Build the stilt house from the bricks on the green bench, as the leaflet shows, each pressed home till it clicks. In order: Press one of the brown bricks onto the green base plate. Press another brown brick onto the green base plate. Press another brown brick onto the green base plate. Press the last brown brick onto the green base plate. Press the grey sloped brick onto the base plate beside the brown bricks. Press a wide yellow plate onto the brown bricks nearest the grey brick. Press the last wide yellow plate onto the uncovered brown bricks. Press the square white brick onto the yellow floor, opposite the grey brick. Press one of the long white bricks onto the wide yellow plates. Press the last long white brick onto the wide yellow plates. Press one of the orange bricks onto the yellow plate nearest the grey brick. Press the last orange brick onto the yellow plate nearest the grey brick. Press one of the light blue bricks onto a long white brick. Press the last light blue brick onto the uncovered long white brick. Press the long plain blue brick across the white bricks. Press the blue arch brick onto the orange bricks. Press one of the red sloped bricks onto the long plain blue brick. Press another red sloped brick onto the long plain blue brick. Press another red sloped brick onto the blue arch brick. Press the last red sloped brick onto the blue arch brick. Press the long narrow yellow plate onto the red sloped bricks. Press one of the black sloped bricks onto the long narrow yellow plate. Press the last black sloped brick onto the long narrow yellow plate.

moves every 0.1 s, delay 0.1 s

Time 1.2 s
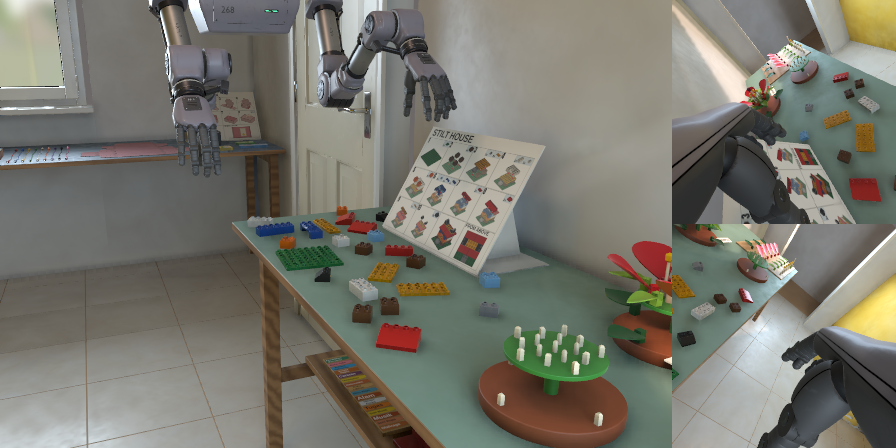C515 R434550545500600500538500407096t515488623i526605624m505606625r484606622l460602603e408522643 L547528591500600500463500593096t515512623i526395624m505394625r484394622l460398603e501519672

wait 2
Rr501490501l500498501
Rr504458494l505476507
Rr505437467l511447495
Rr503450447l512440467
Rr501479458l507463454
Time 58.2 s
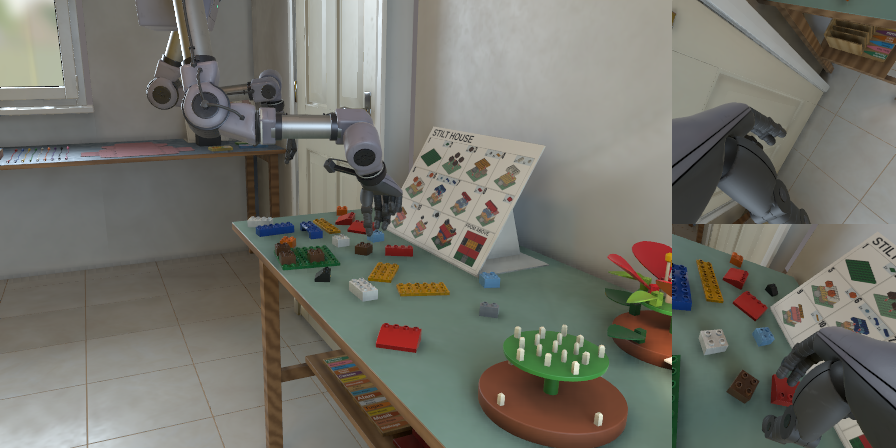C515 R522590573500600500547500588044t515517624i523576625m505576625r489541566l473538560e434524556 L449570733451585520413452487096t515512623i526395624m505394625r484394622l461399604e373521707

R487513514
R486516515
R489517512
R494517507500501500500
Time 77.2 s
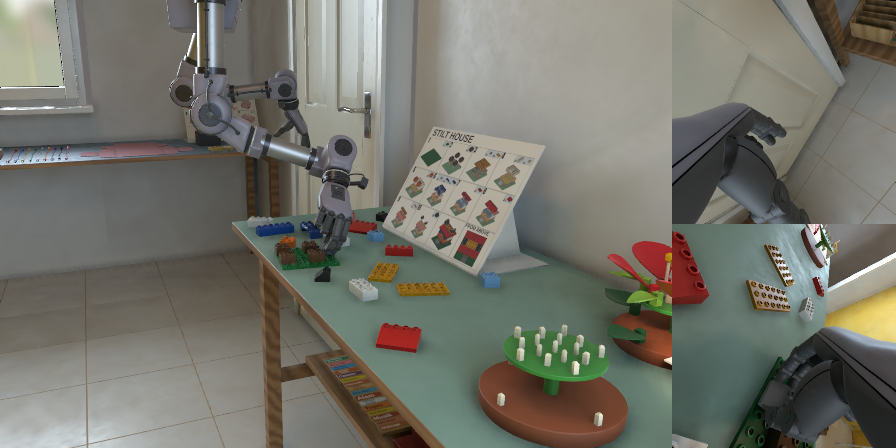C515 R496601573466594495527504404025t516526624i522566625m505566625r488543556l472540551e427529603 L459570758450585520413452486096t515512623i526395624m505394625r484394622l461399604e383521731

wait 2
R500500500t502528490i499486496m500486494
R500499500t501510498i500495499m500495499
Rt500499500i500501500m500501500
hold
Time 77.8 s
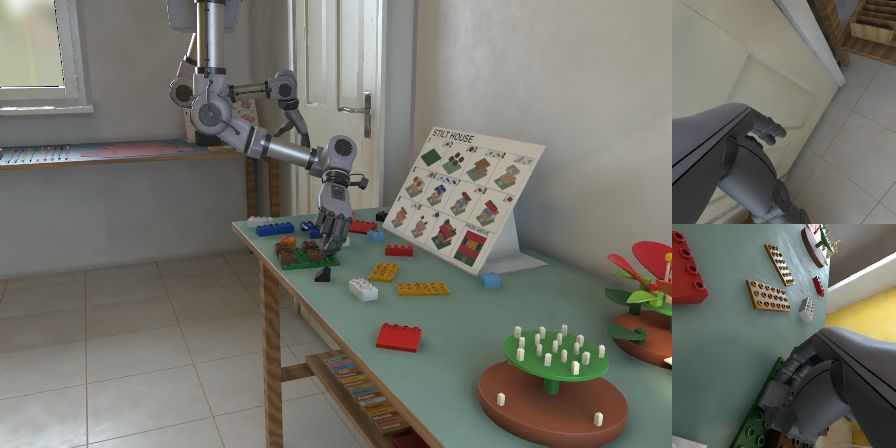C515 R496601573466594495527504404028t516524624i522567625m505567625r488543556l472540551e427529603 L459570758450585520413452486096t515512623i526395624m505394625r484394622l461399604e383521731

Ri500501500
Rt500500499m500501500
Rt500498500i500503500m500503500
Rt500494500i501507500m500507500r500499503l500499502
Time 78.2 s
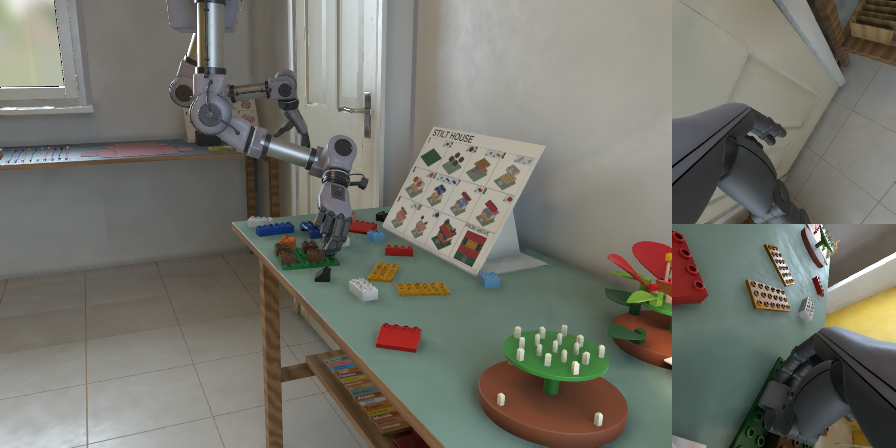C515 R496601573466594495527504404031t516523624i522569625m505569625r488543556l472540551e427529603 L459570758450585520413452486096t515512623i526395624m505394625r484394622l461399604e383521731

Ri501507500r500498506l500498505
Rt499497500i500504500r500497507l501498506
Ri500501500r500499506l500499505
Ri500499500r500500504l500500503
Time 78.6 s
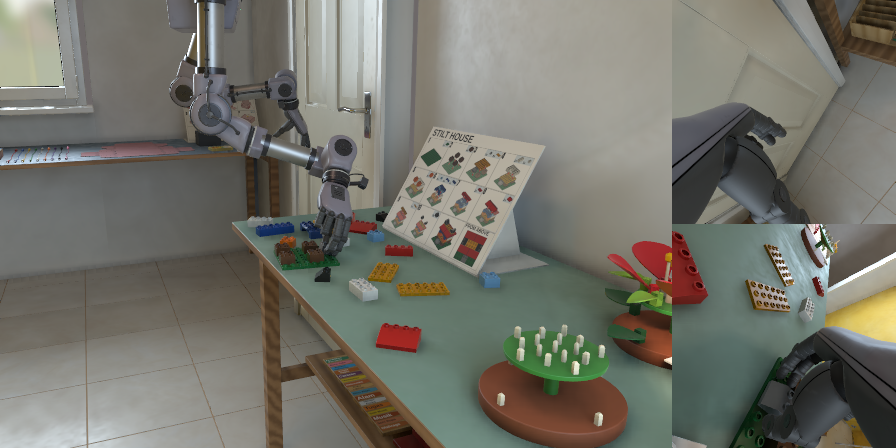C515 R496600573466594495527504404042t515518624i523576625m505575625r489540563l473538557e427529603 L459570758450585520413452486096t515512623i526395624m505394625r484394622l461399604e383521731

R500498500l500500502
R500490500
R500483499501500498500t500499500i500501500m500501500r500500501
R499485498501500496500
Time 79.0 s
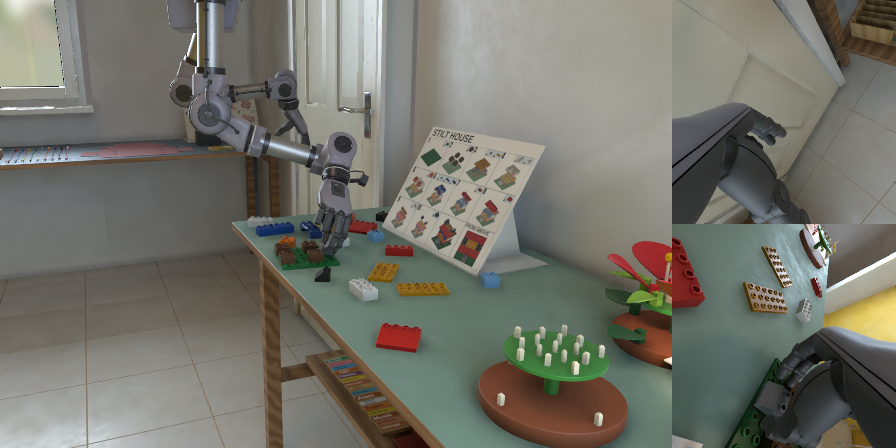C515 R496597573467594495527504404042t515518624i523575625m505575625r489540565l473538559e426529603 L459570758450585520413452486096t515512623i526395624m505394625r484394622l461399604e383521731

R498490496501500494500m500501500
R499494495501500493500i500501500
R499495494502500492500
R499496493502500491500
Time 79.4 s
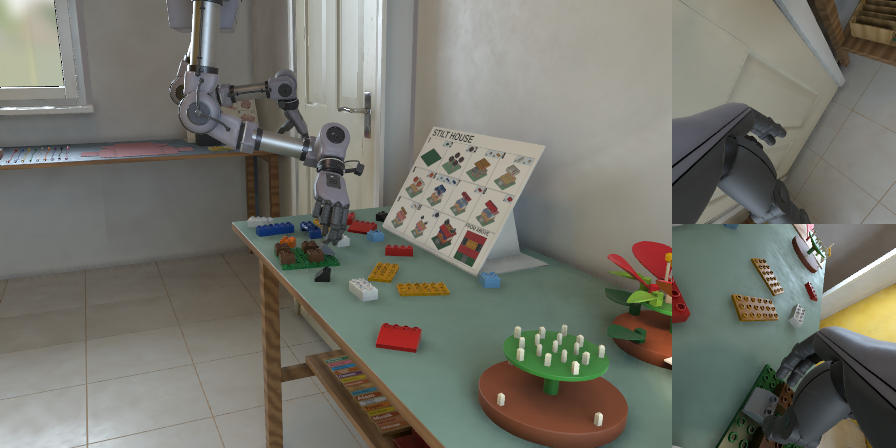C515 R496593571477597497527503404044t515517624i523576625m505576625r489540566l473538559e420528600 L459570758450585519413452486096t515512623i526395624m505394625r484394622l461399604e383521731

R498497492502500490500
R498498491502500490500
R498499490501500490500
R498501491501500491500
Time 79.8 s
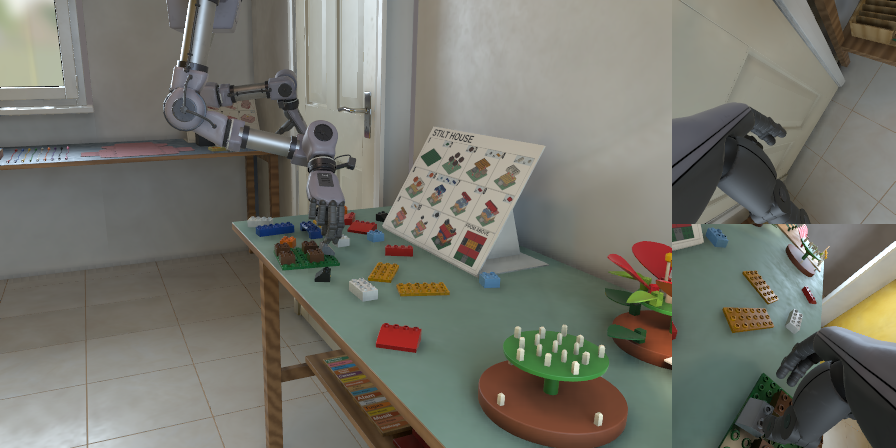C515 R495593567491600499528501404044t515517624i523576625m505576625r489540566l473538559e413526595 L459570758450585519413452486096t515512623i526395624m505394625r484394622l461399604e383521731

R498503494501500493500
R499506496501500495500
R500509497501500496500
R500510498
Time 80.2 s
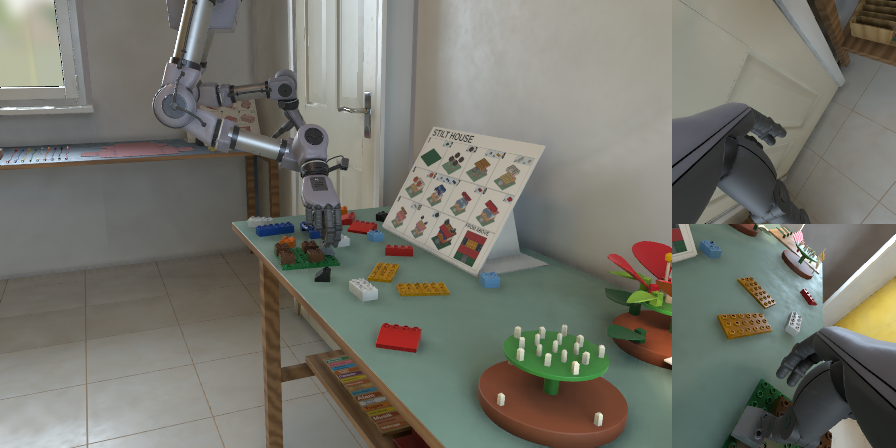C515 R495595565500600500528500404044t515517624i523576625m505576625r489540566l473538559e409525592 L459570758450585520413452486096t515512623i526395624m505394625r484394622l461399604e383521731

R499510500
R499510501
R498510500t500500501
R497512500t501500501
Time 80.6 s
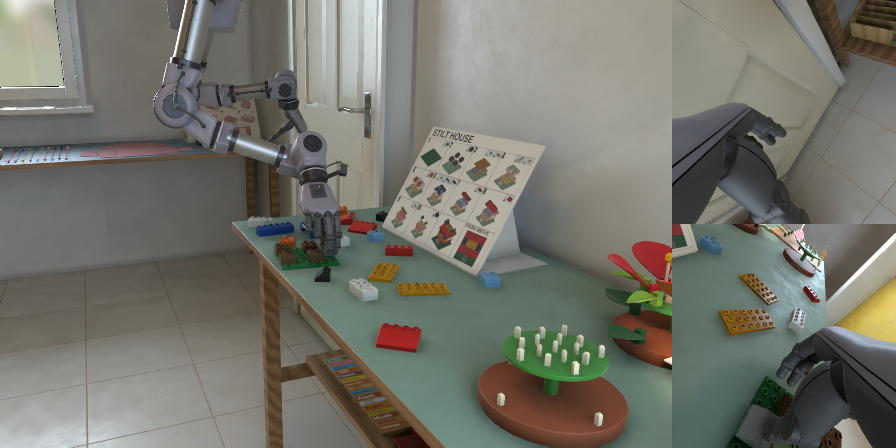C515 R495598565500600500528500404044t515517624i523576625m505576625r489540566l473538559e410525592 L459570758451585519413452486096t515512623i526395624m505394625r484394622l461399604e383521731

R495514501
R494516501
R493518502t502502501
hold
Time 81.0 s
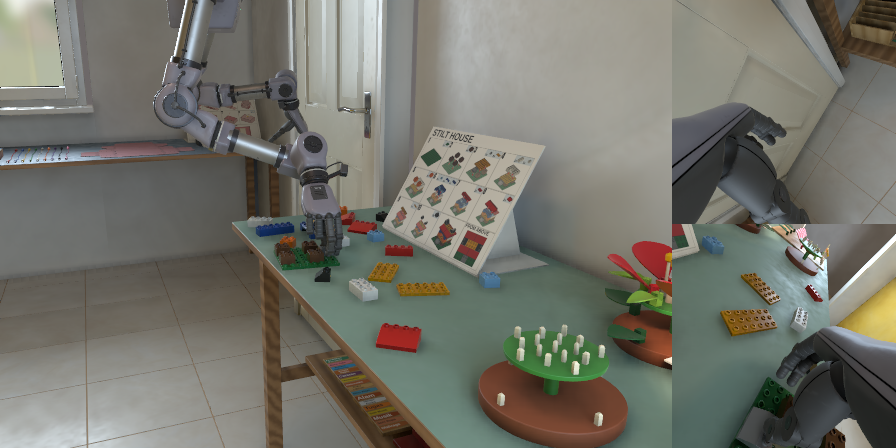C515 R496598565501600503529502404045t513516624i523576625m505576625r489540566l473538559e410524591 L459570757451585519413453486096t515512623i526395624m505394625r484394622l461399604e383521730

R493516502t503502502
R494511502t504502502
R495504501t504502502
R497496501t504502501
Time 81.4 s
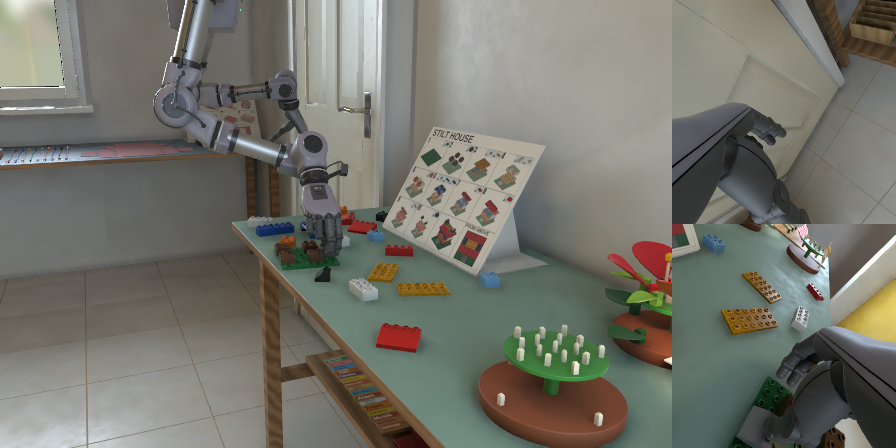C515 R495598565500600503528503404043t515518625i523576625m505576625r489540566l473538559e410525591 L459570757451585519413452486096t515512623i526395624m505394625r484394622l461399604e383521731

R500490500
R501491500
Rt498499499
hold
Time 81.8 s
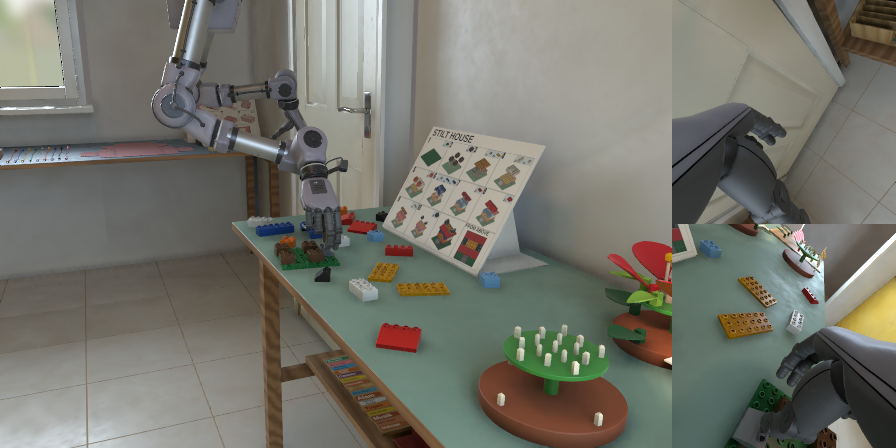C515 R495595565500600500528500404043t517519625i523576625m505576625r489540566l473538559e409525592 L459570758451585520413452486096t515512623i526395624m505394625r484394622l461399604e383521731

hold
R500495500
R500491500
R500492499
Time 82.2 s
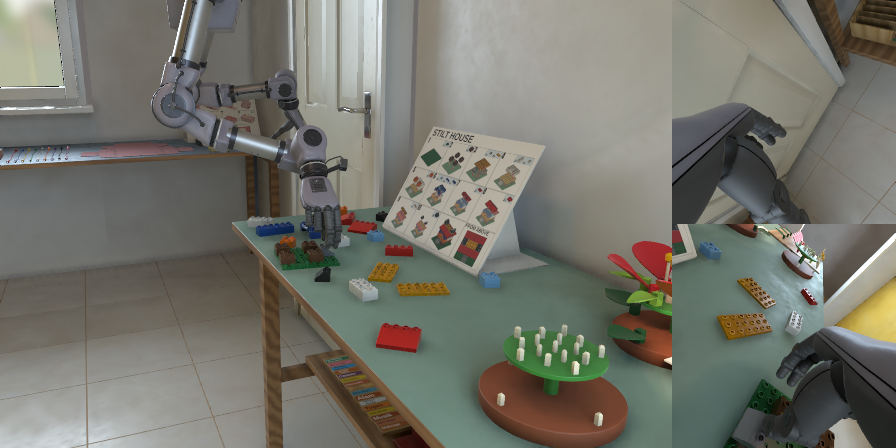C515 R495593565500600500528500404044t515518624i523576625m505576625r489540566l473538559e409524591 L459570758450585520413452486096t515512623i526395624m505394625r484394622l461399604e383521731

hold
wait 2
Rt499499500i500501500
Rt500493501i501508502m500490495
Rt500482501i502518502m500477480
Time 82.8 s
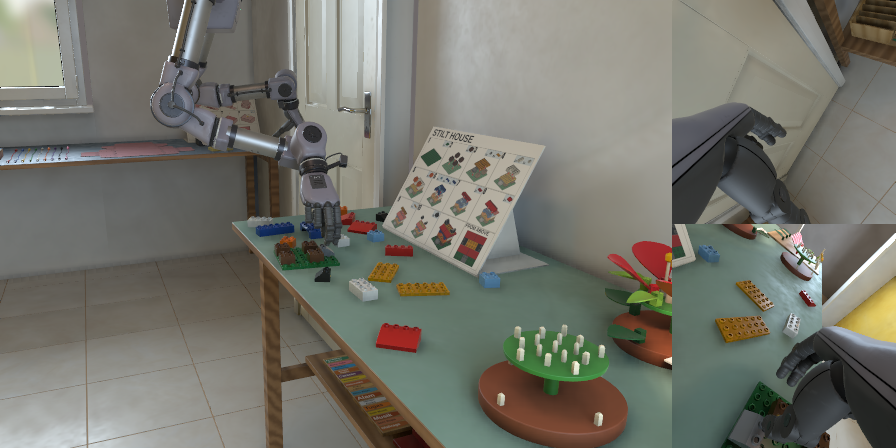C515 R495592565500600500528500404046t515516625i523579626m505574624r489540566l473538559e408524591 L459570758450585520413452486096t515512623i526395624m505394625r484394622l461399604e383521731

Rt500475499i502521500m500470462
Rt500478497i502519497m500480458
Rt500487498
Rt500494499
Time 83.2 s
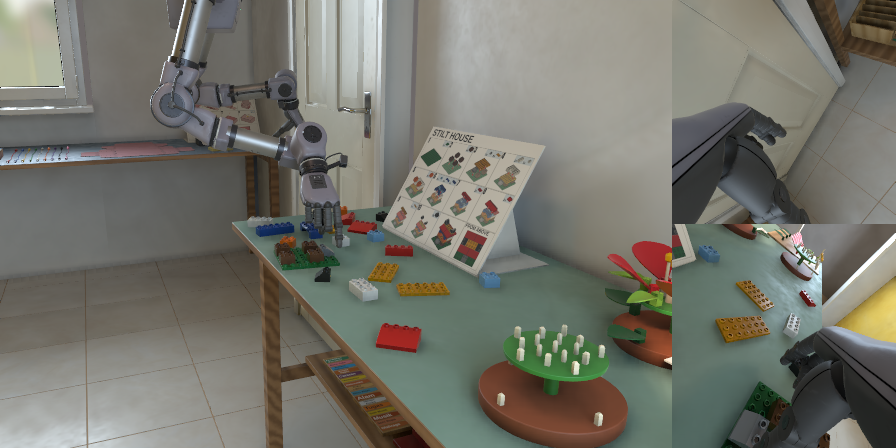C515 R495592565500600500528500404069t515489623i526603625m505544578r489540566l473538559e408524591 L459570758450585520413452486096t515512623i526395624m505394625r484394622l461399604e383521731

Rm500499496
hold
R503500498500501500500t500503501i499492501
R509499493500502500500t500507501i499489501
R518498485500505500500t500510501i499488501
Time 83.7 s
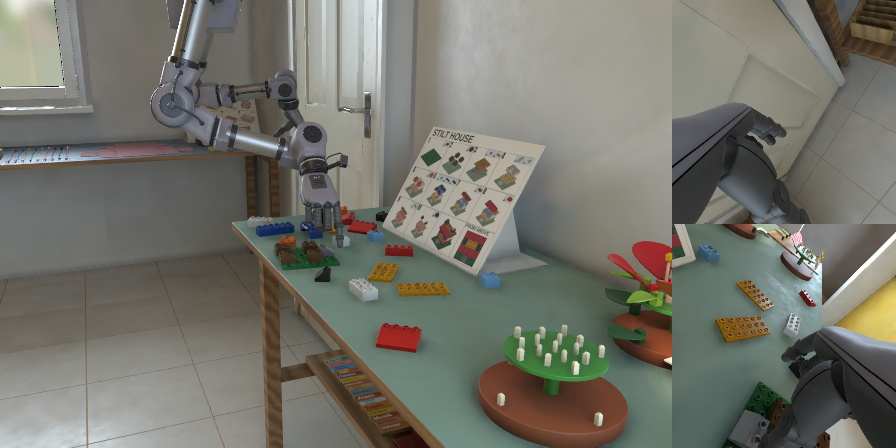C515 R496592565500600500527500404067t515489623i525600625m505543575r489540566l473538559e410524590 L459570758450585520413452486096t515512623i526395624m505394625r484394622l461399604e383521731

R527498478500509500500t500510501i499490497
R534497472500513500500t500510499i499490492
R538496469500516500500t500510493i500495494
R537496469499516500500t500511488i500496493
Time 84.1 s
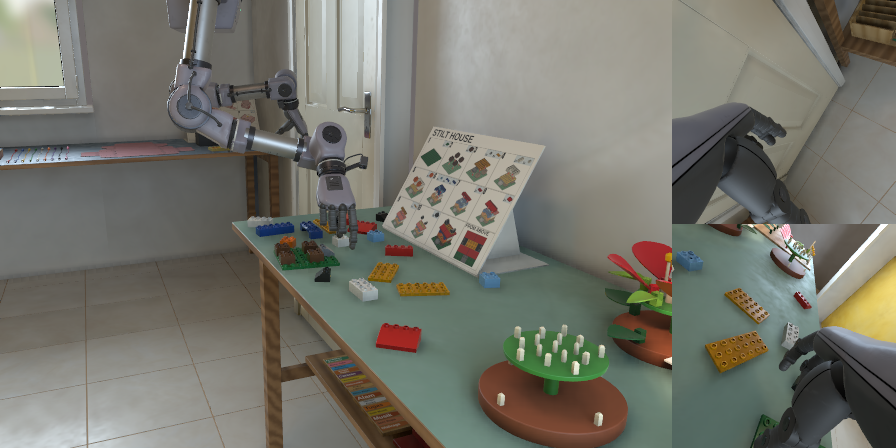C515 R508592554500600501513500401046t515503624i524584620m505543575r489540566l473538559e427526583 L459570758451585519413452486096t515512623i526395624m505394625r484394622l461399604e383521731

R535496471499514500500t500504493i500497495
R528497477500510500500t500503496i500499499
R521498483500506500500t500504500i500495498m500500499r500500499
R513499489500504500500t500501498i500499499r500499500
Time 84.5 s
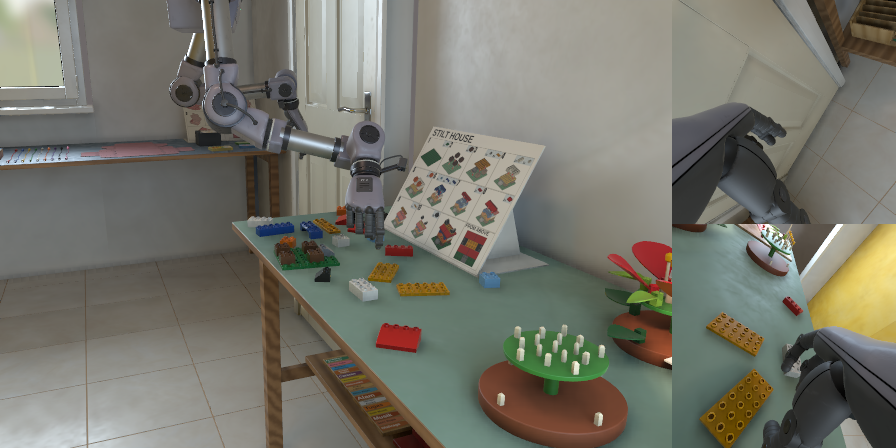C515 R521590543500600501494501400037t515511615i524582616m505543575r489540566l473538559e444524580 L459570758451585520413453486096t515512623i526395624m505394625r484394622l461399604e383521731

Rt500502500i500497499r500500499
Rt500499499i500502500r500500501
Rt500499499m500500501
hold
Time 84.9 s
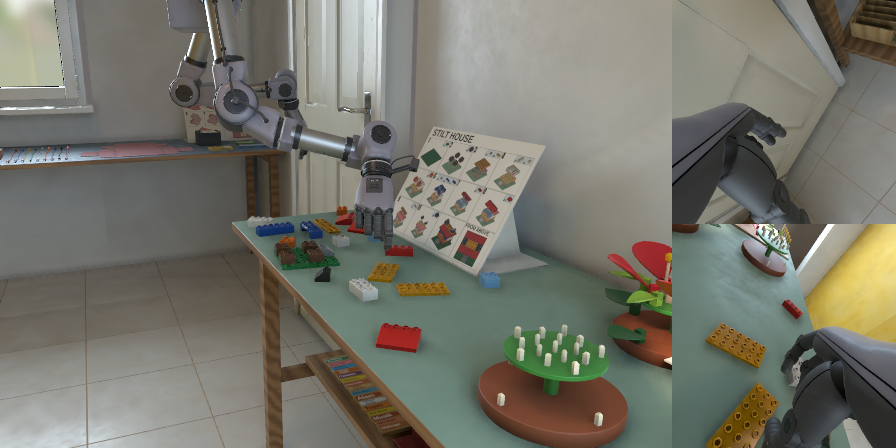C515 R523590541500600501492501400034t515513614i524580615m505543574r489540566l473538559e446524580 L459570758450585520413452486096t515512623i526395624m505394625r484394622l461399604e383521731

B502496500
B508485500
B516472499
R504497495499500500500 B520465499
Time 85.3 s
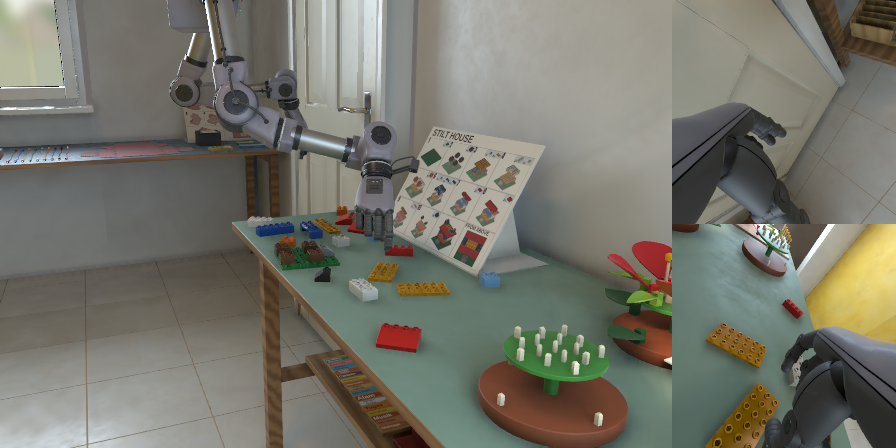C515 R525591538500600501492501400035t515512613i524581614m505543575r489540566l473538559e449524575 L461570755450585520413452486096t515512623i526395624m505394625r484394622l461399604e387521726

B519466499
B513477499
R497502503
hold
